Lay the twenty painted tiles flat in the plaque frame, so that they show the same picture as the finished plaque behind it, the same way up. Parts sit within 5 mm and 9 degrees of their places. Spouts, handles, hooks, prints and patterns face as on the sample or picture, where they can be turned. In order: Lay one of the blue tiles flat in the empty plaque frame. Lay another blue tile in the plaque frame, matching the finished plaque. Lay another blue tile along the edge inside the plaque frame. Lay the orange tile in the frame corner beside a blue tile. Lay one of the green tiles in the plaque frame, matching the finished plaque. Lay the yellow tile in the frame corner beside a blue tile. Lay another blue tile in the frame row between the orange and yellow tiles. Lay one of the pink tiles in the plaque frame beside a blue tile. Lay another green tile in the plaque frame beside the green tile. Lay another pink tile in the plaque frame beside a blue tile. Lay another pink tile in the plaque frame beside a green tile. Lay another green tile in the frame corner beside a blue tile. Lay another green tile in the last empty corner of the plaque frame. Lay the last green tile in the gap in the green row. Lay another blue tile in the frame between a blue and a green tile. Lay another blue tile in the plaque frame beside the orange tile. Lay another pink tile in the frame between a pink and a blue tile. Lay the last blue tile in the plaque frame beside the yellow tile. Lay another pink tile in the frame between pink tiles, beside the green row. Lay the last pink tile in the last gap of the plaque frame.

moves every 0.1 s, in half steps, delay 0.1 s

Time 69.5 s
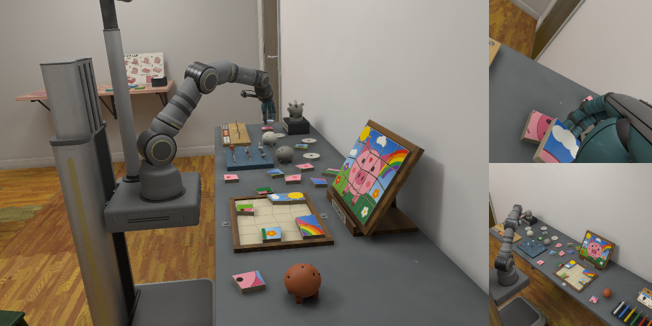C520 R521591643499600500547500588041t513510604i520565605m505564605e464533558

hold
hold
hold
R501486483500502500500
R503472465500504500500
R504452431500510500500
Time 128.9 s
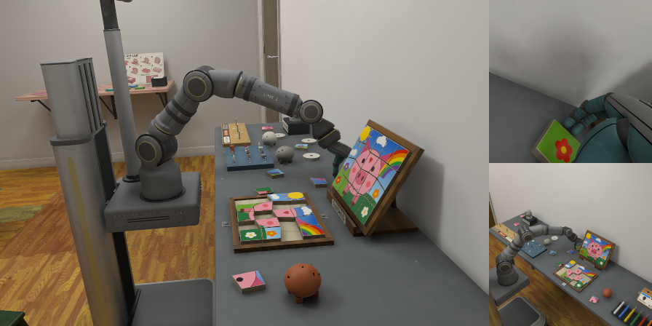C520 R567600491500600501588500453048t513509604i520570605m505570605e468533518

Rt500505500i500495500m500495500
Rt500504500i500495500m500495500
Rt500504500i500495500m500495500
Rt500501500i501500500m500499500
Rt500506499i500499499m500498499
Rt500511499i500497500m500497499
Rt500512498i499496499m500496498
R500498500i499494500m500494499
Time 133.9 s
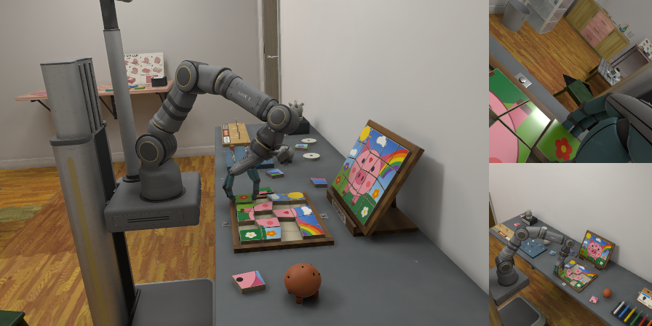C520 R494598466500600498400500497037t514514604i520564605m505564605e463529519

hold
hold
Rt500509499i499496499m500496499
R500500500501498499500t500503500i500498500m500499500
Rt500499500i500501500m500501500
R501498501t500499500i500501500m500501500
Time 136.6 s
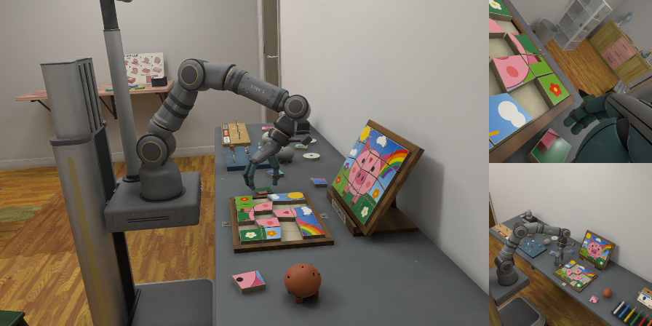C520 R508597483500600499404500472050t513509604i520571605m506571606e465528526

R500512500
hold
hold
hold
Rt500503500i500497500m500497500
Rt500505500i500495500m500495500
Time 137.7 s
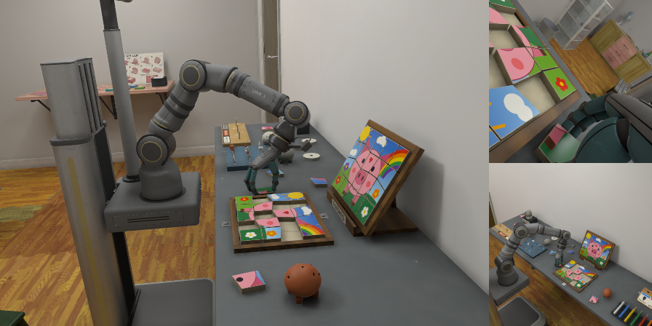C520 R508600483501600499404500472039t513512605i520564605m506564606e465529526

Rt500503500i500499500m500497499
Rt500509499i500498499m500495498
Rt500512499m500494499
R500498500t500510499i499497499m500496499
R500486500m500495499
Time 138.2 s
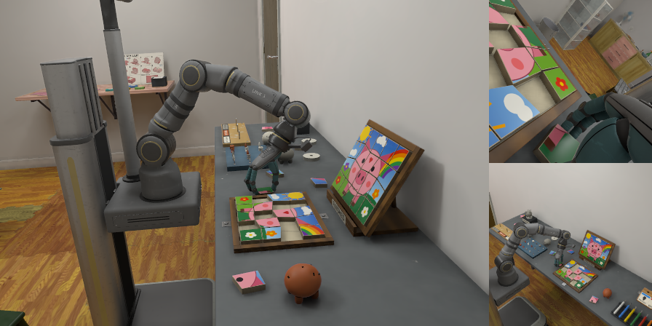C520 R508600483501600499404500472038t513513605i520563605m506564605e465529526

R499472499500498500500
R499458493500492500500
R498454489500482500500
R495466477500460500500
R494482467500440500500
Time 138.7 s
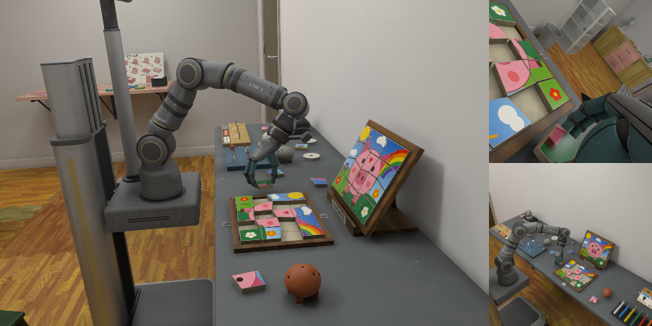C520 R507594482501600499406500466038t513513605i520563605m506564605e463527527

R492494456500424500500
R491498451500418500500
R489498450500414500500
R489500450500414500500
R491500451500412500500
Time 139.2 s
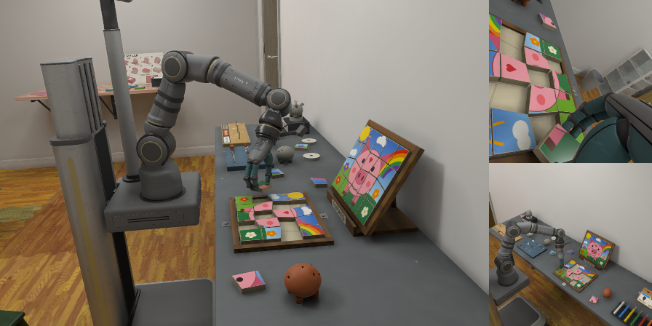C520 R505592473501600500439501421038t513513605i520563605m506564605e453522528

R491500451500412500500
R489498450500412500500
R489498450499414499500
R491498449499414499500
R492500450500414500500
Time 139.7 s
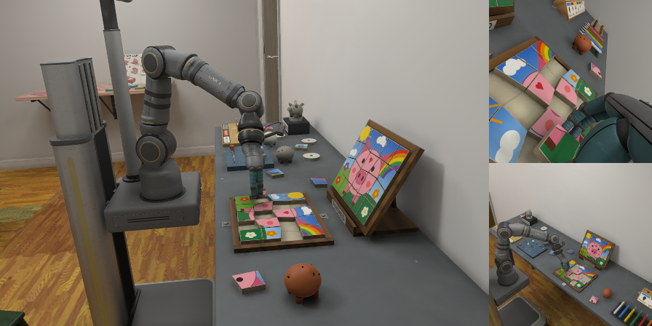C520 R503592462501600501499501400038t513513605i520563605m506564605e440517527

R491500451500414500500
R491500454500418500500
R491498454499422499500
R491498454499424499500
R492498453497422500500
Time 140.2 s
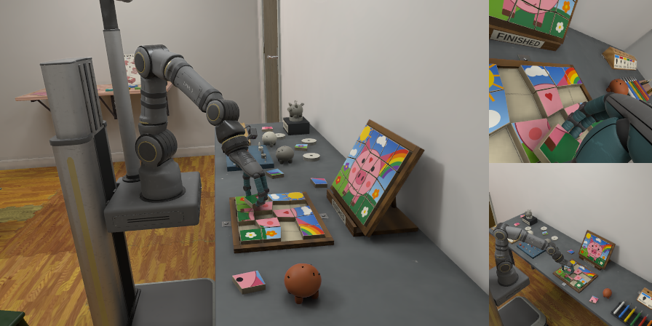C520 R501593452501600502556501417038t513513605i520563605m506564605e434517526

R492498453499418501500
R494498452499414499500
R495498450500412497500
R494498449500410497500
R495498450499410499500
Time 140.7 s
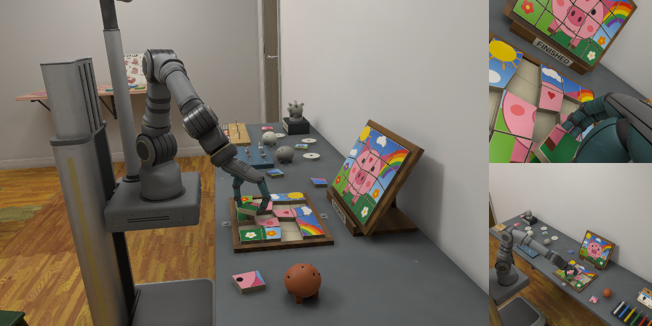C520 R499592442499600502593501463038t513513605i520563605m506564605e441519517

R493500454499418499500
R493502463499432499500
R494506473500450500500
R496512484500470500500
R499514493
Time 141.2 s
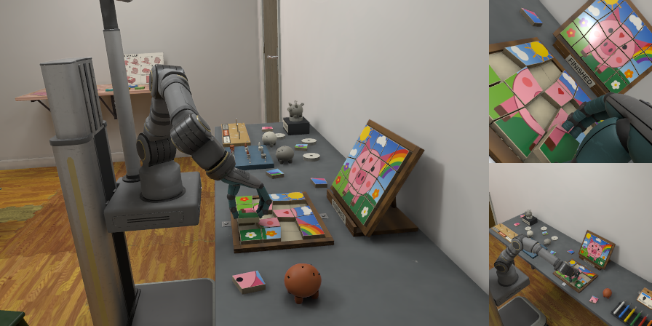C520 R497593433499600501599500515038t513513605i520563605m506564605e448529500

R501510499
hold
R501502501
hold
hold
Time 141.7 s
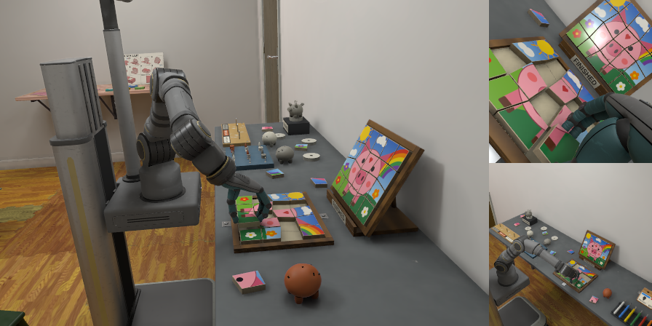C520 R497595433499600501598500518038t513513605i520563605m506564605e449531497

R501500501500498500500
R501502501
R501508501
R501512499500498500500t501509499i500497500m499494499
R501510499
R501506499
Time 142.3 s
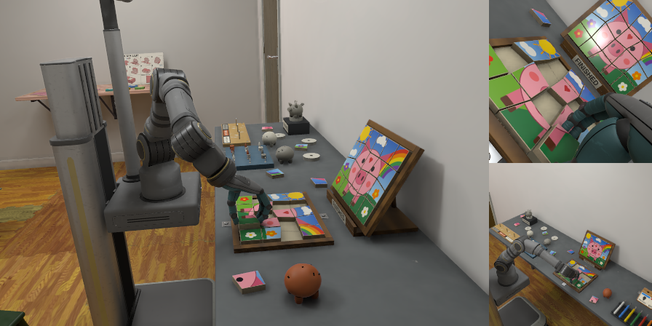C520 R497596433500600501598500519038t513513605i520563605m506564605e449531497

R501504501
hold
hold
hold
Rt500505500i500498500m500498500
R500502500500498500500t499500500i500501500m500500501
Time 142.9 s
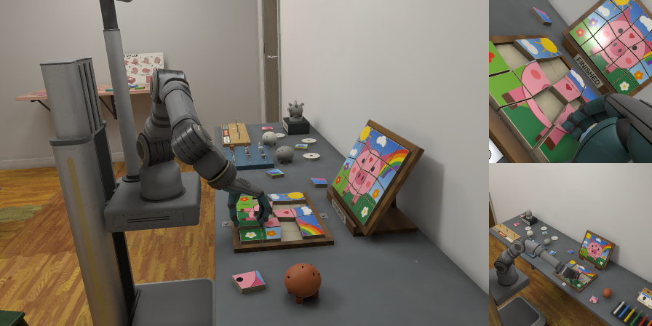C520 R497597433500600501598500519037t514513605i520563605m505563605e449531497

Rt500499500m500501500
R501500501t500499500i500502500m500502500
R501496501t500498500i500503500m500503500
R501492501t500497500i500503500m500504500
R500482500t500492500i500509500m500511500
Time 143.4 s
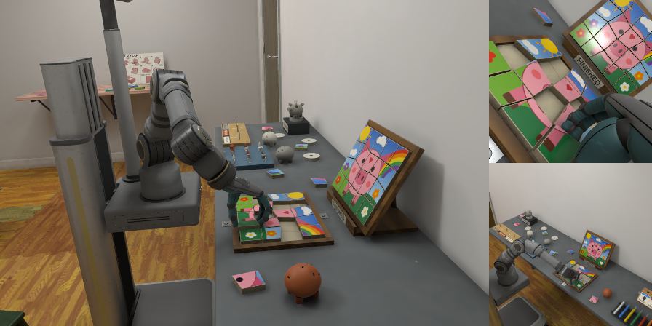C520 R497597433500600501598500520042t513510605i520565605m505565606e449531497

R503470503t500495500m500508500
R508446517500496500500
R513428537500492500500m501501500
R523428569500484500500t499500500
R531444596501480501500
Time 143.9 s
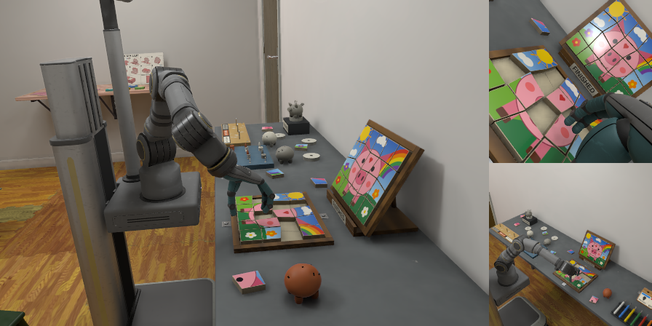C520 R498589435500600501598500522056t513505605i520573605m505574606e448529499

R541468615501474501500
R543484624501474501500
R543496626500472500500
R544498628500472500500
R544500628500472500500
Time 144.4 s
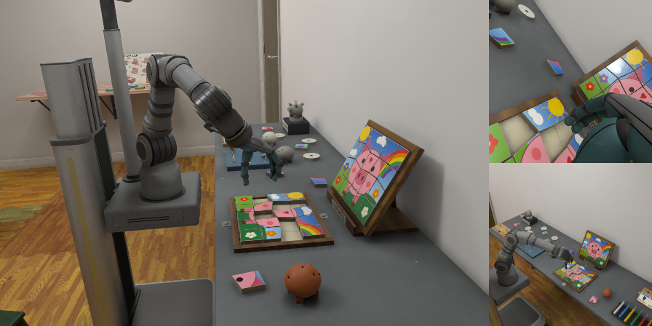C520 R506581458499600501592501538056t512505605i520573605m506574606e445522512

R543500626500472500500
R543500626500472500500
R543500626501472501500
R543500626501474501500
R543500626503474500500
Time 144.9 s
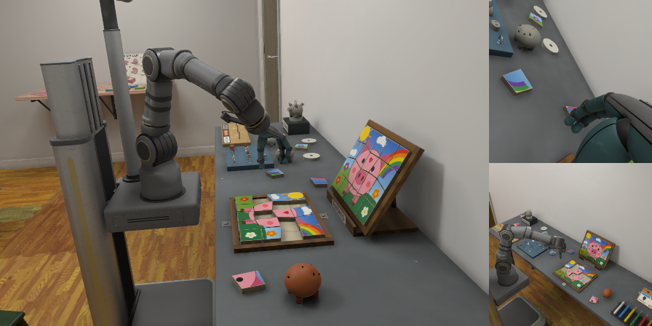C520 R515581485499600500582501557056t512505605i520573605m506574606e441519521

R543498626501474499500
R543498626501472499500
R543498626500472500500
R543500626500472500500
R543500626500472500500
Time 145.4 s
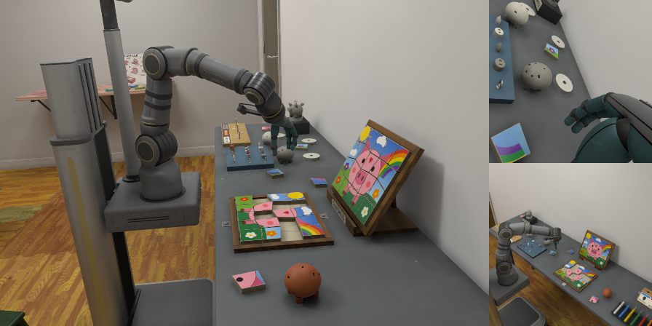C520 R525581512499600500570501572056t512505605i520573605m506574606e441518526

R543500626501472499500
R543500626501472499500
R543500626501474499500
R543500626500474500500
R543500626500474500500
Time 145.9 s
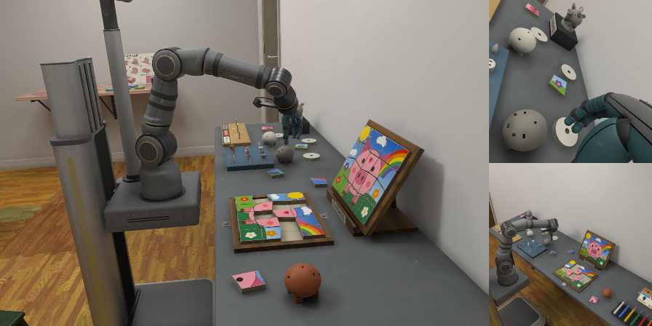C520 R534581539499600500553501585056t512505605i520573605m506574606e447519528

R543506626500472500500
R542514625501472499500
R540534621501474499500
R538552612503476500500
R530556589501482499500
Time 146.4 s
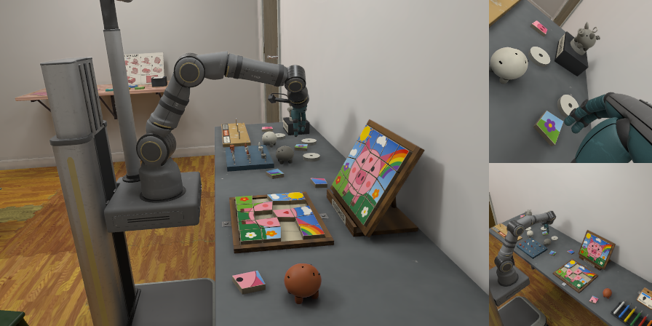C520 R543584566498600500535501594056t512505605i520573605m506574606e461525531

R522548562501486499500
R510526532
R505512512
hold
hold
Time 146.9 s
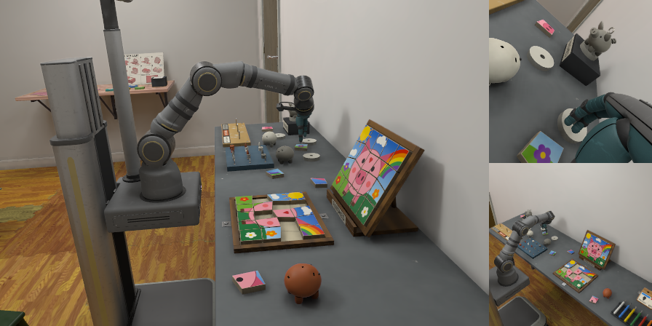C520 R547592579499600500526501597056t512505605i520573605m506574606e469532535

hold
R500512497t500501500i500498500m500498500
R500524497t501500500i500499500m500499500
R500536497t500505500i500497500m500497499
R500538497t500502500i500499500m500499500
R500530497t500502500i500498500m500498500
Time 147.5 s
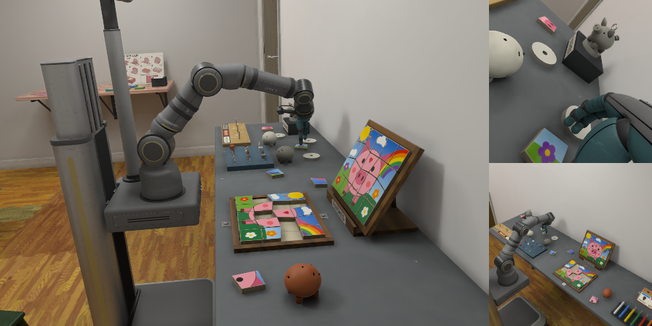C520 R548596579499600500526500597054t513505605i520572605m506572605e470532535

R499522499i501500500m499500500
Ri501500500
Ri500501500
hold
Rm501500500
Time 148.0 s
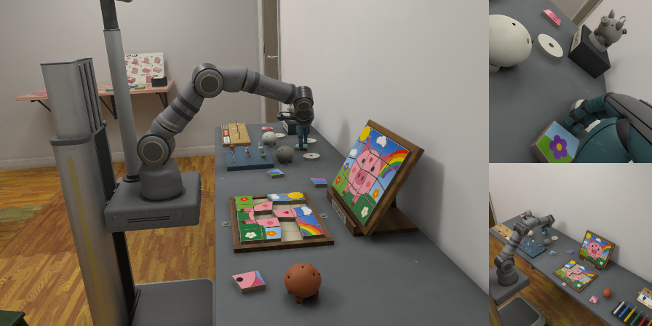C520 R548600579499600500526500596051t513507605i520572605m505571605e471533534

hold
Rt500501500i500497500m501497500
Rt500503500i500495500m500495500
hold
Rt500503500i500495500m500495500
Rt500504500i500495500m500495500
Ri500495500m500495500
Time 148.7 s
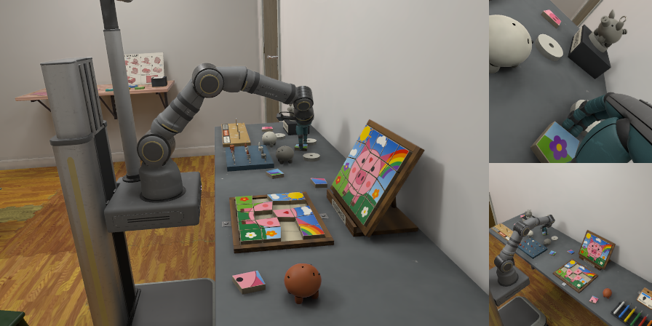C520 R548600579499600500526500597043t513510605i520566605m506566605e471533534

Rt500499500i500495500m500501500
Ri500495500m500501500
Rt500504499i500499499m500498499
Rt500510499i500498499m500495499
R500498500t501511499m500495499
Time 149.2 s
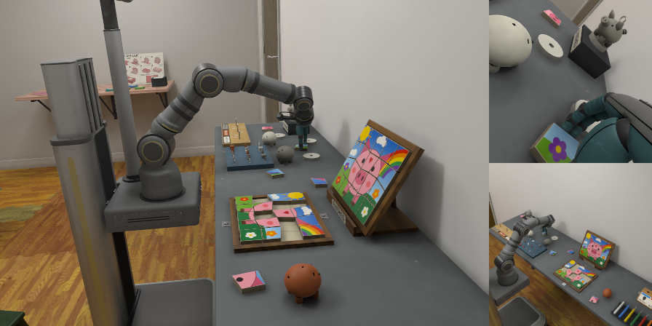C520 R548600579499600500526500597041t513510605i520562605m506565605e471533534

R500486500i499496500m500495499
R500468497
R496438484500504500500
R490414468500510500500
R477408434500520500500
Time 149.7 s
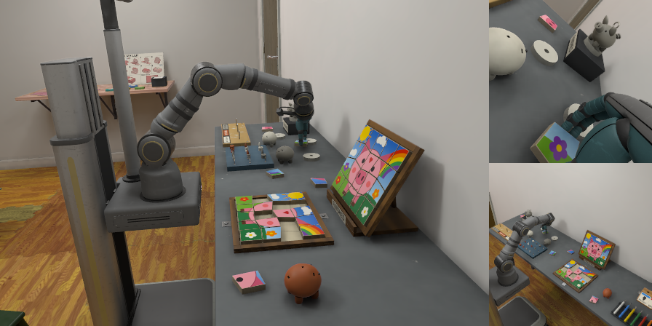C520 R547594578499600500527500596039t513511605i520562606m506564605e470532534

R464420405500528500500
R457448379500534500500
R453474369501538501500
R452492365500538503500
R453498364500540503500
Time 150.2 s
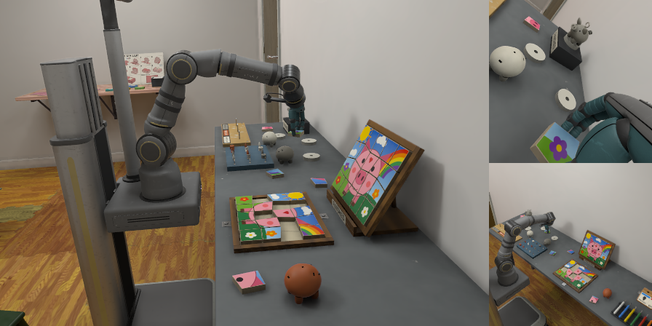C520 R539581557499600501548500588039t513511605i520562606m506564605e454522530

R452500365499540501500
R452500365500540500500
R450500363499538501500
R450498363499538501500
R453498364499540501500
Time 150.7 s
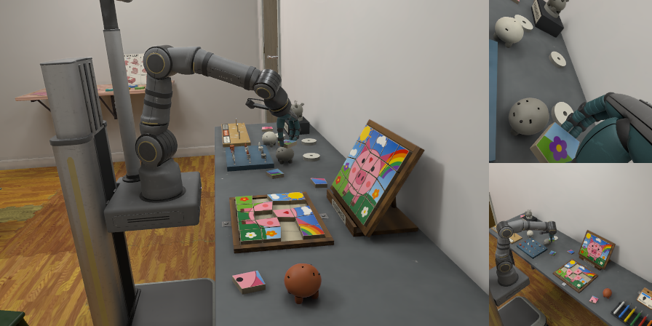C520 R528581528499600501571500570039t513511605i520562606m506564605e440517529

R452500365500540500500
R452500365500540500500
R452500365499540501500
R452500365499540501500
R453502364499540501500
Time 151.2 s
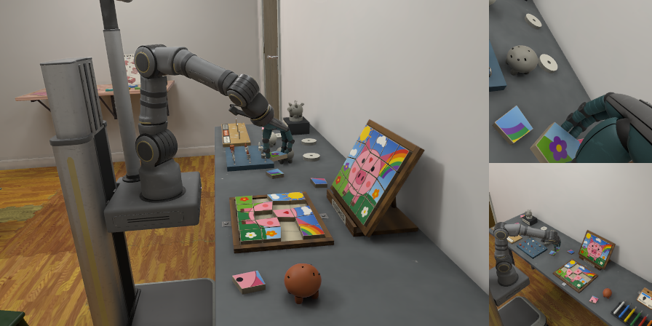C520 R518581499499600501589500546039t513511605i520562606m506564605e434517528

R452508365500538500500
R455518368500538500500
R459542385500534500500
R468564407499528501500
R480568443499518501500
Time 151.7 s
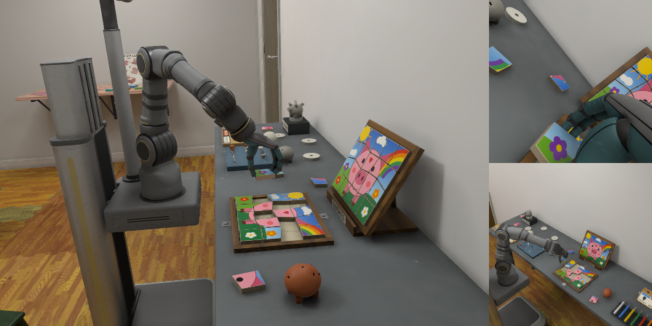C520 R508585472500600502598500520039t513511605i520562606m506564605e436517523

R490556471
R498532491
hold
hold
hold
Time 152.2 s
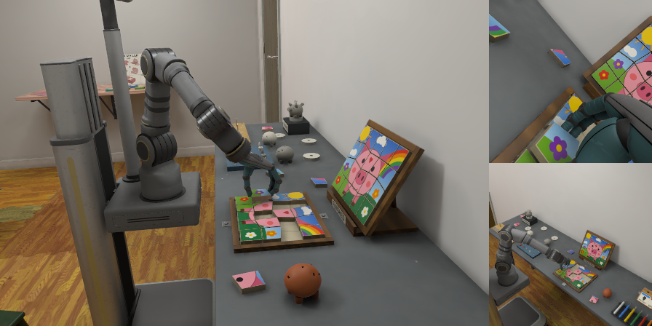C520 R506595466500600501599500515039t513511605i520562606m506564605e440519519

hold
Rt499509499i500496499
hold
R503500500
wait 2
R503500503
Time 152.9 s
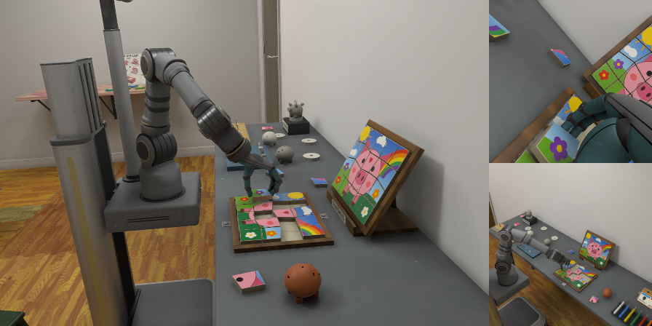C520 R506595466500600501599500515039t512511605i520562605m506564605e440519519

R503504503
R503508503
R503510500t501508499m499495499
R501510499
hold
hold
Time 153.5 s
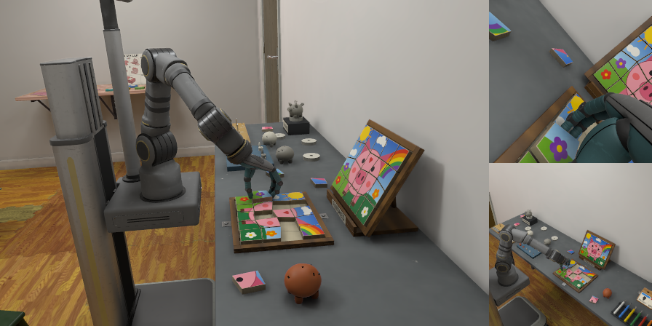C520 R506596466499600501599500515039t512511604i520562605m505564605e440519519

hold
R501502499t501507500i500497500m500496500
Rt500502500i500499500m500499500
Rt500499500i500501500m500501500
Rt500499500m500502500
R501496501t500498500i500502500m500503500
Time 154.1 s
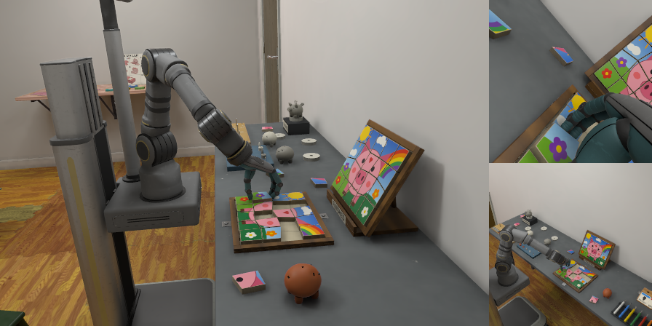C520 R506597466500600501599500515041t513509605i520562605m505564605e441519518

R501492501t500498500i500503500m500503500
R501482501500498500500t500495500i500508500m500507500
R501478501t500493500i500512500m500509500
R502478509500490500500t500495500m500508500
R506484521500478500500t500498500
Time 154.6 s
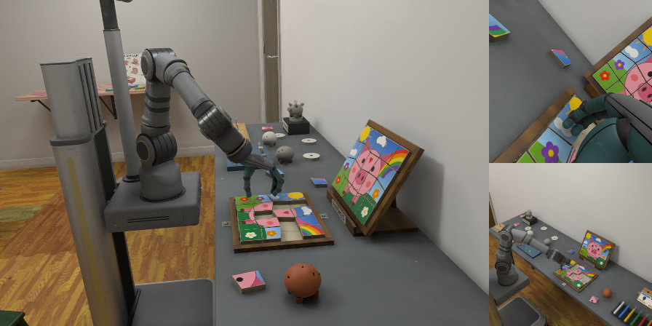C520 R506594466500600501599500515053t513505605i520570605m505571605e440519519

R510490540500458500500
R515496557500440500500
R516500570501426501500
R518502576501420501500
R519500577501420501500
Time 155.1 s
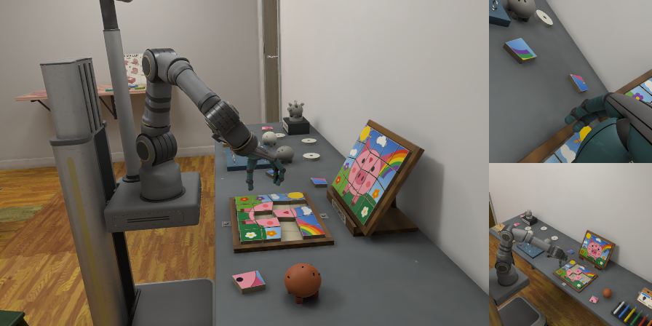C520 R508592475499600501589500545060t513503605i520576605m505576605e442519518

R519500577500420500500
R518500579500420500500
R518500579500418500500
R518498579500418500500
R519500577501418501500
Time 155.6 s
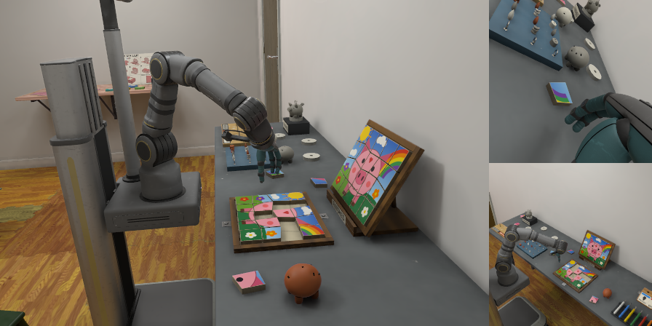C520 R512592492499600500548501588060t513503605i520576605m505576605e448521517

R518500579501420501500
R519500577501420501500
R518500576500422500500
R516500570500428500500
R512500554500444500500
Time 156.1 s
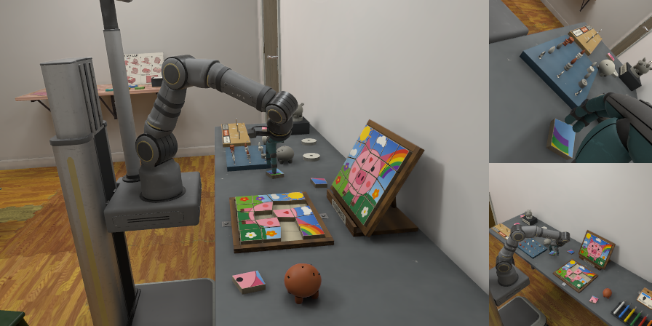C520 R516592508499600499490501599060t513503605i520576605m505576605e456525517

R508498539500460500500
hold
R502500509
hold
hold
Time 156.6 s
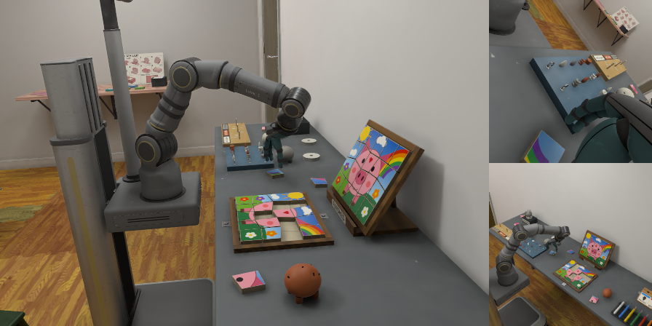C520 R518592516499600499462501593060t513503605i520576605m505576605e460526519

hold
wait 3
R500518497t500505500i500495500m500495500
R500536497
R500546497i500495500m500495500
R500542500t500504500i500495500m500495500
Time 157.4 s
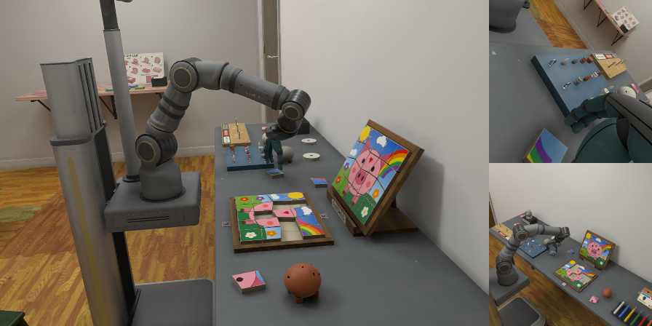C520 R518595516499600499462501593054t513506605i520572605m505572605e460527518

R500526500t500504500i500495500m500495500
Rt500504500i500495500m500495500
Rt500504500i500495500m500495500
R500500500t500504500i500495500m500495500
Rt500499500i500495500m501500500
